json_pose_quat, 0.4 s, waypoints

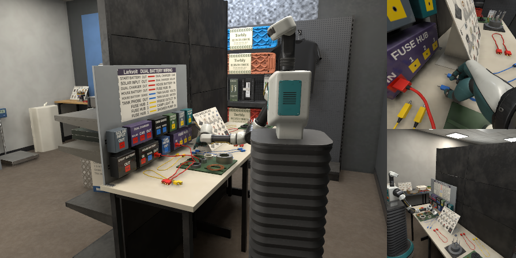R 532 -499 904, 56 -14 -82, -22 -97 1, 15, tips 15 26 125, 15 68 125, 7 43 75, -10 40 66, -21 39 60. Base. Camera 126 1383 1453, 21 -95 -21, -98 -21 -2
{"arm": {"position": [0.532, -0.499, 0.904], "rotation": [0.040, 0.948, -0.105, 0.299], "gripper": 0.015, "thumb": [0.015, 0.026, 0.125], "index": [0.015, 0.068, 0.125], "middle": [0.007, 0.043, 0.075], "ring": [-0.010, 0.040, 0.066], "little": [-0.021, 0.039, 0.060]}, "base": [0.000, 0.000, 0.000]}

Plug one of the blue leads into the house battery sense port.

{"arm": {"position": [0.545, -0.504, 0.874], "rotation": [0.042, 0.948, -0.106, 0.299], "thumb": [0.015, 0.026, 0.124], "middle": [0.006, 0.043, 0.075], "ring": [-0.010, 0.041, 0.066]}}
